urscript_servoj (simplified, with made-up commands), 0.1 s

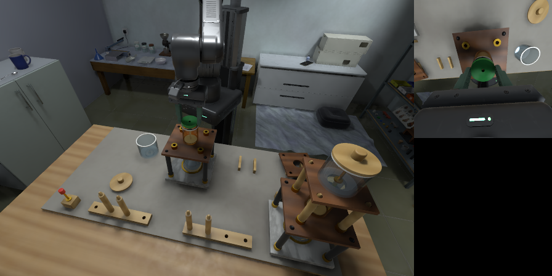R joints -35 24 94 0 62 12, 443 187 269, 0 0 -100, 39 -92 0, 55. Torso joints 473. Base. Camera 837 521 655, -62 -41 -67, -57 82 2
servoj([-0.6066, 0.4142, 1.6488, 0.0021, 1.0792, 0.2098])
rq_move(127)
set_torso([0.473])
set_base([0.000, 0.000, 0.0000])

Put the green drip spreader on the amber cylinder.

servoj([-0.6066, 0.4242, 1.6596, 0.0021, 1.0568, 0.2099])
rq_move(150)
